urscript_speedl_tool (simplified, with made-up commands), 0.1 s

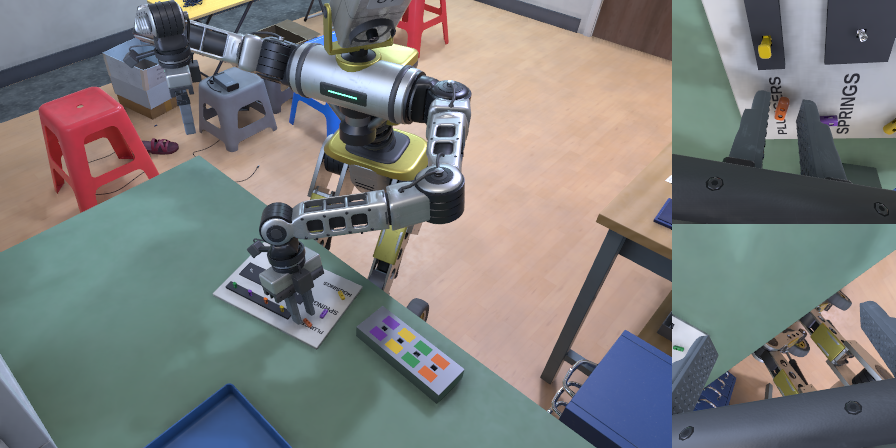R -329 622 1024, 0 100 0, -31 0 95, 110. L -70 848 657, 17 97 -19, 76 -1 66, 22. Base. Camera 879, 0 68 73, 100 1 0

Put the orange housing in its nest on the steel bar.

right: speedl(in_tool([0.000, 0.000, 0.000, 0.00, 0.00, 0.00]), a=5)
right: rq_move(0)
left: speedl(in_tool([0.009, -0.001, 0.029, 0.00, 0.00, 0.00]), a=5)
left: rq_move(204)
set_base([0.000, 0.000, 0.00])
